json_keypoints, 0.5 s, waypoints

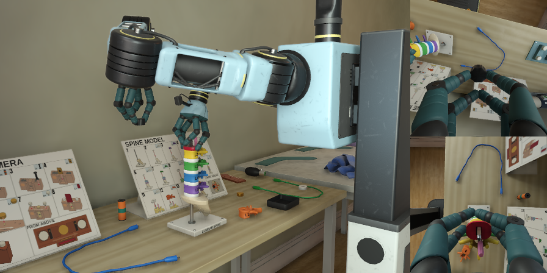R 447 96 270, 0 37 -93, 100 2 0, 0, tips 19 -12 126, 19 2 122, -19 30 131, -19 -29 131. L 438 297 368, 8 2 -100, -19 98 0, 21, tips 19 18 130, 19 -19 130, -19 -5 126, -19 5 126. Base. Camera -386 934 466, 66 -73 -15, -74 -67 -1
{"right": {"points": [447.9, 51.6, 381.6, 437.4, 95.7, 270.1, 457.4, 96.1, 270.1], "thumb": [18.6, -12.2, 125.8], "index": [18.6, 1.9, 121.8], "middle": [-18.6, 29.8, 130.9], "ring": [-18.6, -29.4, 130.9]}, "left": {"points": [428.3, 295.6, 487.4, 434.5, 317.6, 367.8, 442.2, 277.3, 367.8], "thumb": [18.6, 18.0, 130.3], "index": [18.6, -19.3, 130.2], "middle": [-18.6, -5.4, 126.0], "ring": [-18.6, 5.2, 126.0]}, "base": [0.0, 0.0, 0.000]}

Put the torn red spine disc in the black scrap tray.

{"right": {"points": [448.3, 51.8, 402.3, 417.6, 95.6, 290.8, 477.9, 96.6, 290.9], "thumb": [18.6, -28.4, 131.5], "index": [18.6, 28.2, 131.2], "middle": [-18.6, 25.8, 131.3], "ring": [-18.6, -26.5, 131.4]}, "left": {"points": [428.4, 295.6, 487.4, 436.0, 310.2, 367.8, 440.9, 284.6, 367.9], "thumb": [19.3, -2.0, 122.3], "index": [16.6, 11.8, 113.3], "middle": [-18.6, 9.6, 117.0], "ring": [-18.6, -9.8, 116.9]}, "base": [-0.2, -0.1, 0.000]}
